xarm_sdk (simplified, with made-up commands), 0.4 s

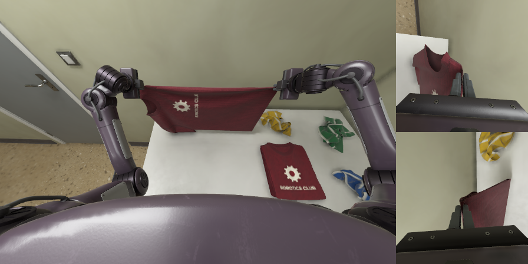R 626 -362 1233, 72 -1 -70, -70 1 -72, 5. L 633 263 1231, 72 -1 -69, 69 0 72, 4. Base. Head 0 57. Camera 127 -2 1635, 54 0 -84, 0 -100 0
right.set_servo_cartesian([625.9, -362.4, 1232.7, -134.0, 0.2, -90.7])
right.set_gripper_position(38)
left.set_servo_cartesian([632.9, 263.4, 1231.3, 133.7, 0.2, 89.5])
left.set_gripper_position(34)
base.move(0.0, 0.0, 0.0)
head.move(0.1, 57.4)

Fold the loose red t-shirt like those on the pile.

right.set_servo_cartesian([591.7, -361.7, 1196.0, -135.8, 0.3, -90.6])
right.set_gripper_position(51)
left.set_servo_cartesian([599.1, 263.5, 1196.1, 135.5, 0.1, 89.5])
left.set_gripper_position(51)
base.move(-0.2, -0.1, 0.0)
